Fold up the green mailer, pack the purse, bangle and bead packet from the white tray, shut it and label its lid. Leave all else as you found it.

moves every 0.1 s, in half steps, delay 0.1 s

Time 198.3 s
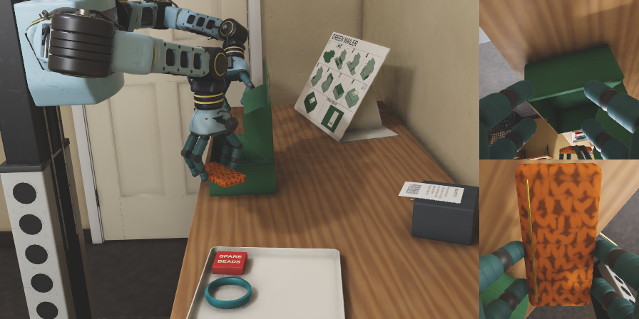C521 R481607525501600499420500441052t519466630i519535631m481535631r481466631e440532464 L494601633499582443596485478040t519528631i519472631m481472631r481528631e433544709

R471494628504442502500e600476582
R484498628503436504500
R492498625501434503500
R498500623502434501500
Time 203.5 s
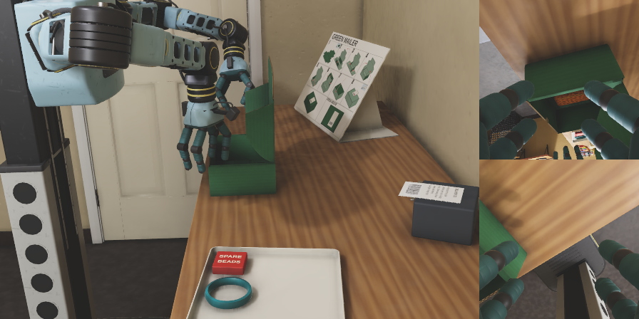C521 R478606531500600501439501420064t519460631i519540631m481540631r481460631e444531467 L494601633499582442596485478040t519528631i519472631m481472631r481528631e433544709

R529512358497544501500
R531512359497544501500
R529512358497544501500
R530510361497544501500
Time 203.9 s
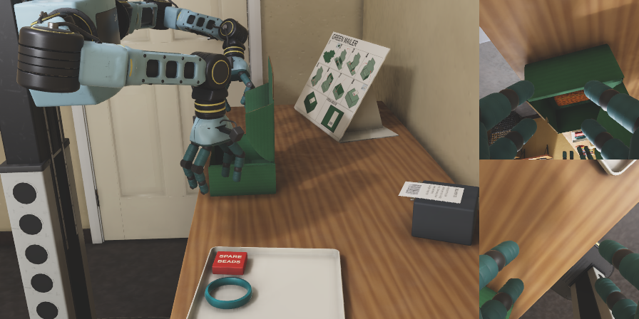C521 R484608506500600501420501439064t519460631i519540631m481540631r481460631e427536459 L494601633499582442596485478040t519528631i519472631m481472631r481528631e433544709

R531510359498546499500
R531510359498546499500
R529512358498544499500
R528512360497544501500
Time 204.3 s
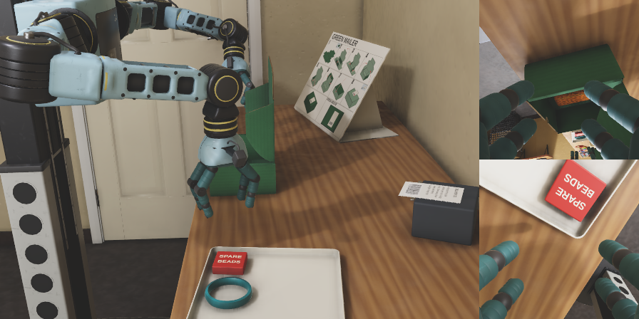C521 R489610481500600501407500463064t519460631i519540631m481540631r481460631e418539457 L494601633499582442596485478040t519528631i519472631m481472631r481528631e433544709

R530512361496544500500
R530512361496544498500
R528518369496542498500
R520540399498532499500
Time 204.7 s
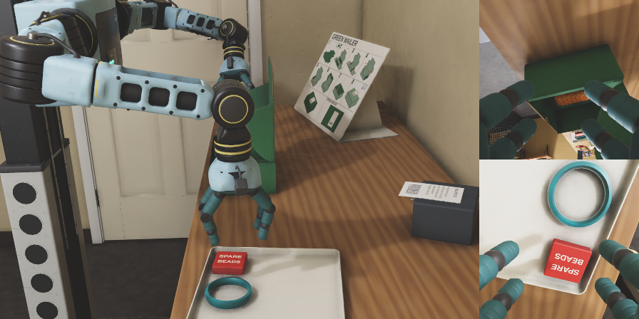C521 R495612457500600501401500489064t519460631i519540631m481540631r481460631e419540457 L494601633499582443596485478040t519528631i519472631m481472631r481528631e433544709

R514558435498520499500e543500508
R505550467e530502506
R502526487496504498500e517500502
R497508496e505500498
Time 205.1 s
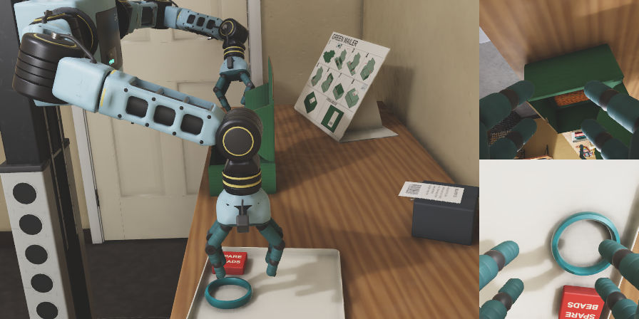C521 R497621446500600501400500501064t519460631i519540631m481540631r481460631e426540459 L494601633499582443596485478040t519528631i519472631m481472631r481528631e433544709

hold
hold
R500498500
R500500500t500506500i500494500m500494500r500506500
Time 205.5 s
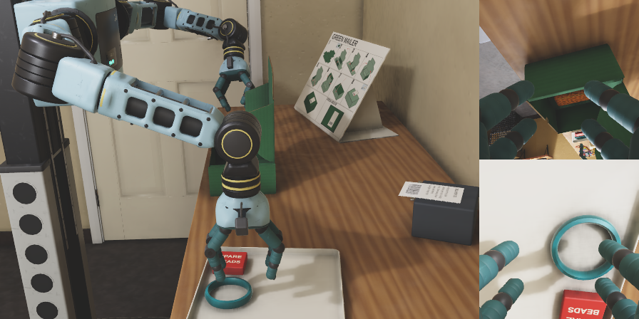C521 R497621446500600500400500501064t519460631i519540631m481540631r481460631e426540459 L494601633499582443596485478040t519528631i519472631m481472631r481528631e433544709

R499506502t500512500i500488500m500488500r500512500
R496514503t500512500i500488500m500488500r500512500
R495518502t500501500i500498500m500498500r500502500
R495520502t500509498i500486497m500486497r500514497
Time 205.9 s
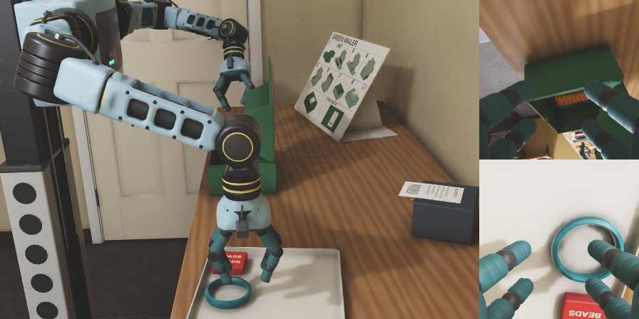C521 R497623446500600500400500501043t519471631i519530631m481530631r481470631e426540459 L494601633499582443596485478040t519528631i519472631m481472631r481528631e433544709

R496520503t500504500i500495500m500495500r500505500
R496518503t500511498i500483496m500483496r500517496
R497516501t500500501i500501501m500501501r500499501
R497514501
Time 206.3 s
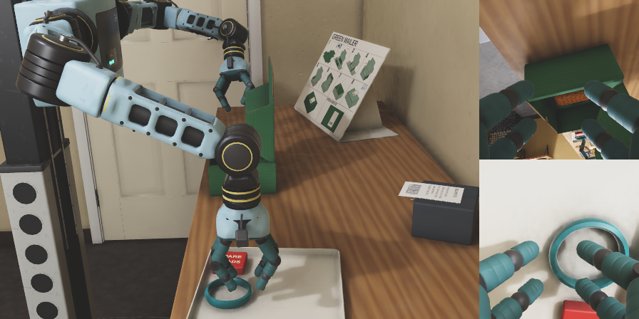C521 R497627446500600500400500501025t519478630i519519630m481519629r481481629e427540459 L494601633499582443596485478040t519528631i519472631m481472631r481528631e433544709

R497512501
R497512501
R497512501
R499512502
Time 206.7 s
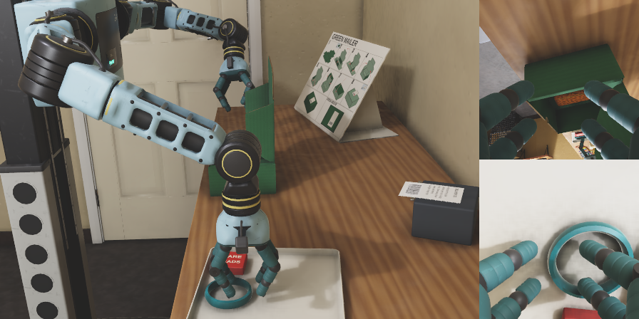C521 R497629446500600500400500501033t519475631i519524631m481524631r481476631e428541459 L494601633499582443596485478040t519528631i519472631m481472631r481528631e433544709

R499510502
R497510501
R497506501
hold
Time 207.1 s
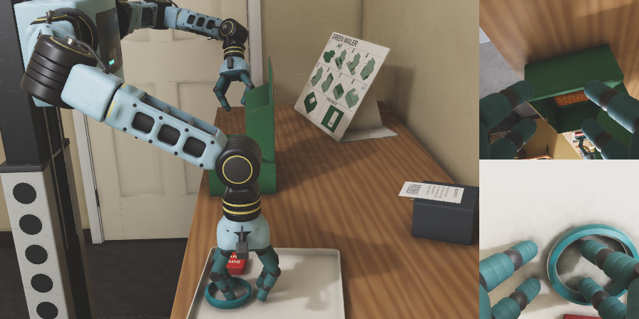C521 R497631446500600500400500501033t519475631i519525631m481525631r481475631e429541460 L494601633499582443596485478040t519528631i519472631m481472631r481528631e433544709

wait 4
R498498504
Ri500501500
hold
hold
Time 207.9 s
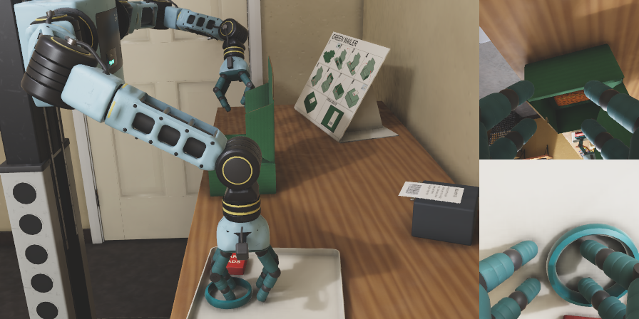C521 R497632446500600500400500501033t519475631i519525631m481525631r481475631e429542460 L494601633499582443596485478040t519528631i519472631m481472631r481528631e433544709

Rt500505500i500495500m500495500r500505500
hold
Rt500505500i500495500m500495500r500505500
Rt500505500i500495500m500495500r500505500
Rt500505500i500495500m500495500r500505500
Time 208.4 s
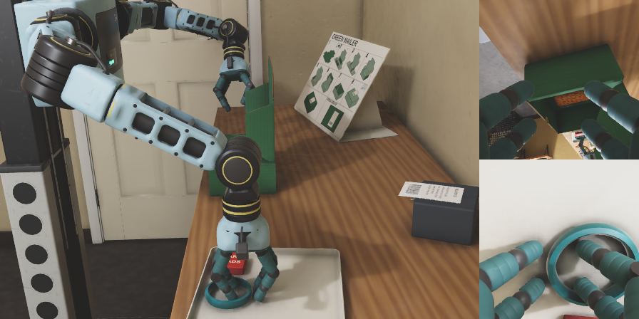C521 R497632446500600500400500501025t519480631i519521631m481520631r481480631e429542460 L494601633499582443596485478040t519528631i519472631m481472631r481528631e433544709

Rt500505500i500495500m500495500r500505500
Rt500505500i500495500m500495500r500505500
Rt500505500i500495500m500495500r500505500
Rt500505500i500495500m500495500r500505500
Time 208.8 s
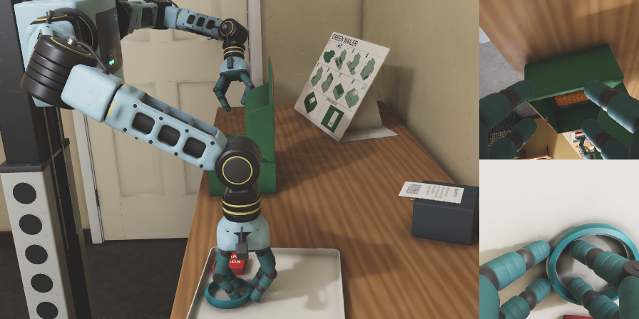C521 R497632446500600500400500501013t519486631i519515631m481515631r481485631e429542460 L494601633499582443596485478040t519528631i519472631m481472631r481528631e433544709

Rt500503500i500495500m500495500r500505500
Rt500502499i500496499m500496499r500504499
Rt500507497i500489495m500489495r500510495
Rt500511494i500483491m500482491r500517491
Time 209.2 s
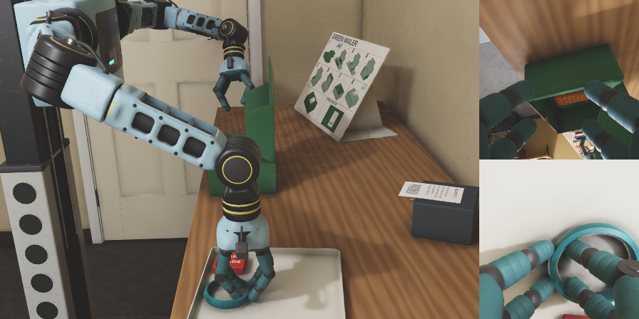C521 R497631446500600500400500501008t519489631i519513632m481512632r481488632e429541460 L494601633499582443596485478040t519528631i519472631m481472631r481528631e433544709

Rt500512494i500481490m500481490r500519490
Ri500483492r500518491
hold
hold
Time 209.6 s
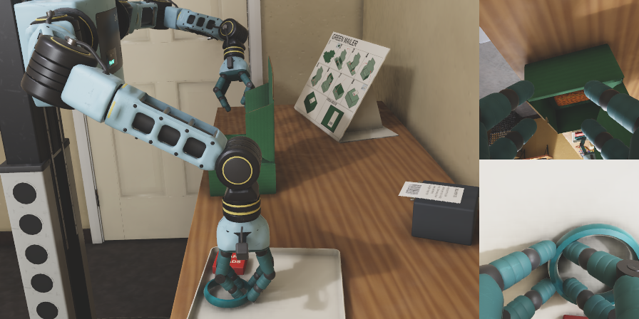C521 R497632446500600500400500501004t519491630i519510630m481510631r481490631e429542460 L494601633499582443596485478040t519528631i519472631m481472631r481528631e433544709

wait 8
R497494501
R497484501
R497460501
R496436507
R493426532
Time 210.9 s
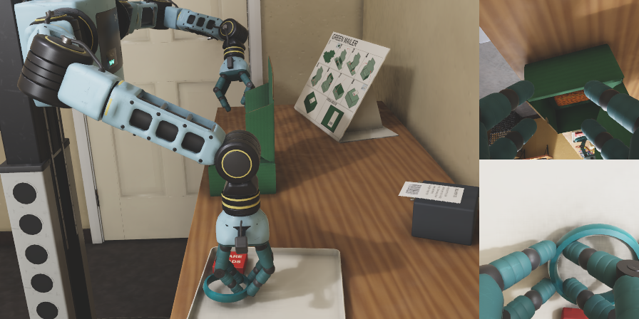C521 R497629446500600500400500501004t519491630i519510630m481510631r481490631e428541459 L494601633499582443596485478040t519528631i519472631m481472631r481528631e433544709

R487430563
R480446597
R477464620
R473476634
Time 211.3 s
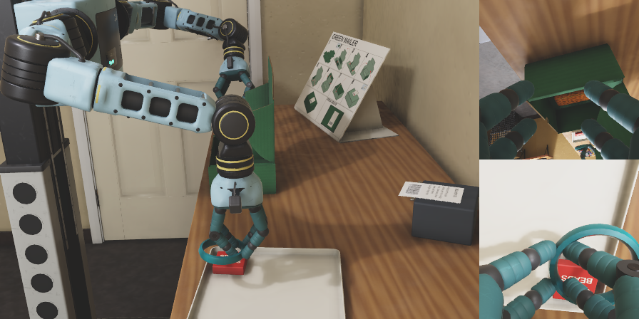C521 R494616458501600500400501501004t519491630i519510630m481510631r481490631e421540458 L494601633499582443596485478040t519528631i519472631m481472631r481528631e433544709

R473480638t499510496
R470480639
R470480639
R470482639
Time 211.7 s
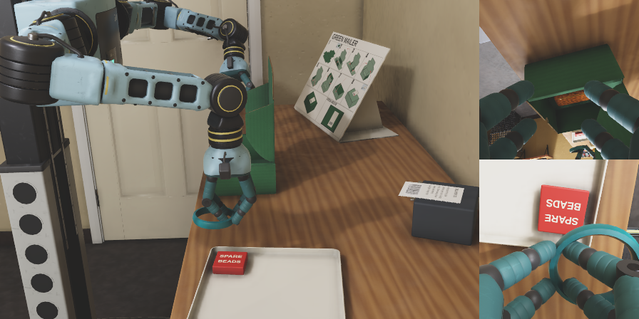C521 R490613482501600499400501501004t519490630i519510630m481510631r481490631e419540457 L494601633499582443596485478040t519528631i519472631m481472631r481528631e433544709

R472482640e548486512
R472482640e563480517 Le504496500
R472482640e572478522
R471482637e581476530
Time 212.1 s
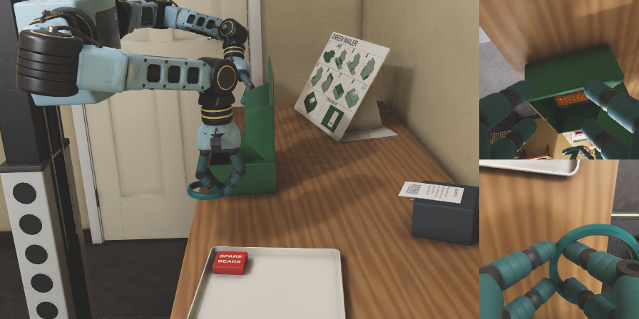C521 R486609506501600499400501501004t519490630i519510630m481510631r481490631e427538459 L494601633499582443596485478040t519528631i519472631m481472631r481528631e433543709

R471482637
R473484638
R476486640
R483490641
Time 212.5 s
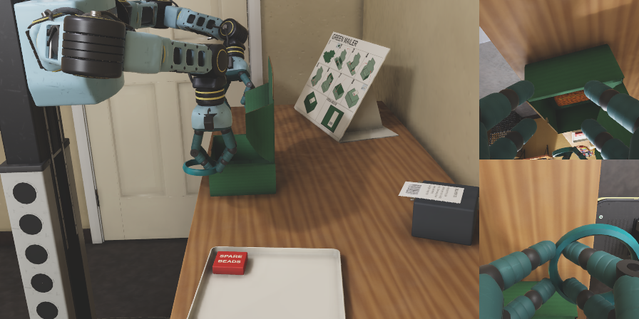C521 R482606530501600499400501501004t519490630i519510630m481510631r481490631e442534465 L494601633499582443596485478040t519528631i519472631m481472631r481528631e433543709

R488496643e608482599
R494500644
R497500643
R495500642
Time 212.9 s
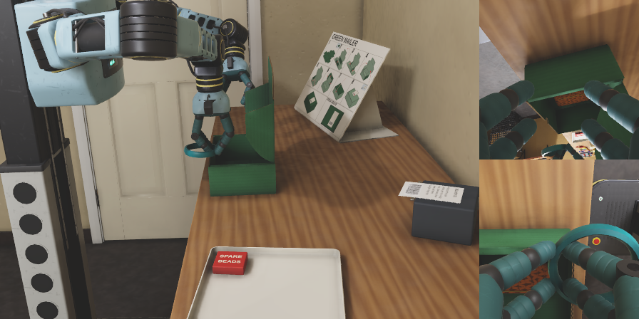C521 R481606555500600499400500501004t519490630i519510630m481510631r481490631e461531481 L494601633499582443596485478040t519528631i519472631m481472631r481528631e433544709

R495500642
R501502640
R511504632
R538510601
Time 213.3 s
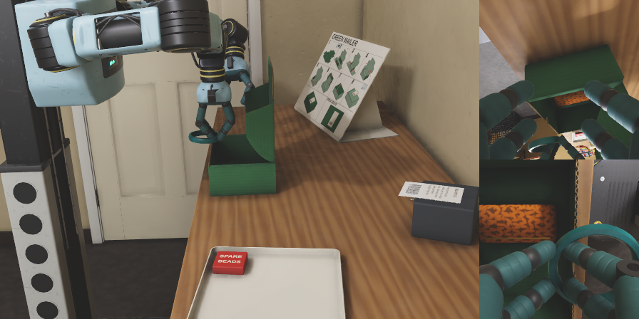C521 R482606577500600499400500501004t519490630i519510630m481510631r481490631e474531504 L494601633499582443596485478040t519528631i519472631m481472631r481528631e433544709

R566520565
R582532538t499510496i501485493m501481490r501518490
R581544521
R555564511
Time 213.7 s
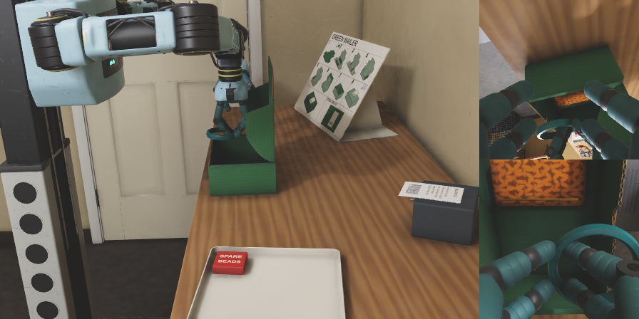C521 R494610591500600499400500501004t519490630i519510630m481510631r481490630e477535518 L494601633499582443596485478040t519528631i519472631m481472631r481528631e433544709

R526582506
R508590502e499542520
R500586500
R498568499
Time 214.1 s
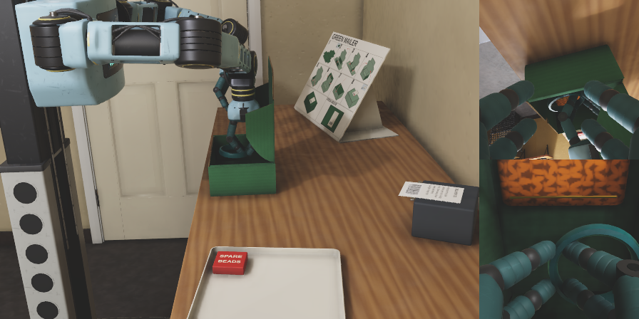C521 R499623593500600500400500501004t519490630i519510630m481510631r481490630e478543523 L494601633499582442596485478040t519528631i519472631m481472631r481528631e433544709

R496548498
R498526499
R496510498
hold
